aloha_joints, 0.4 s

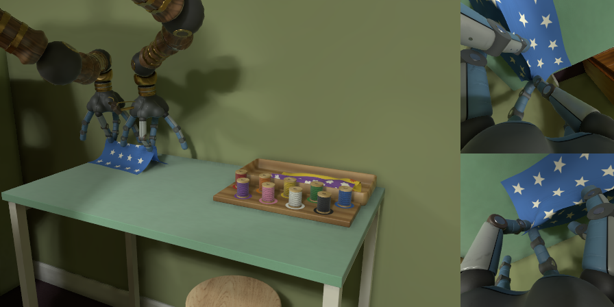R joints 7 74 -103 62 75 -68 47, 787 50 857, 11 0 -99, 97 21 11, 0, tips 0 -31 177, 115 0 177, 1 -13 172, -115 0 177. L joints -40 54 80 78 -49 -87 -21, 781 237 859, 10 0 -100, -97 -22 -9, 0, tips 0 0 179, 116 0 177, 1 -18 180, -115 0 177. Torso joints 439. Base. Camera -409 -848 1232, 86 43 -27, 45 -89 0
[-0.702, 0.946, 1.389, 1.360, -0.863, -1.510, -0.373, 0.00, 0.000, 0.000, 0.179, 0.116, 0.000, 0.177, 0.001, -0.018, 0.180, -0.115, 0.000, 0.177, 0.128, 1.288, -1.805, 1.078, 1.316, -1.180, 0.829, 0.00, 0.000, -0.031, 0.177, 0.115, 0.000, 0.177, 0.001, -0.013, 0.172, -0.115, 0.000, 0.177, 0.439, 0.000, 0.000, 0.000]

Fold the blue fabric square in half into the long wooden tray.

[-0.727, 0.952, 1.396, 1.405, -0.860, -1.513, -0.379, 0.00, 0.000, -0.012, 0.173, 0.116, 0.000, 0.177, 0.000, 0.003, 0.168, -0.116, 0.000, 0.177, 0.153, 1.306, -1.806, 1.130, 1.299, -1.183, 0.845, 0.00, 0.000, -0.025, 0.174, 0.116, 0.000, 0.177, 0.000, -0.017, 0.169, -0.116, 0.000, 0.177, 0.438, 0.000, 0.000, 0.000]
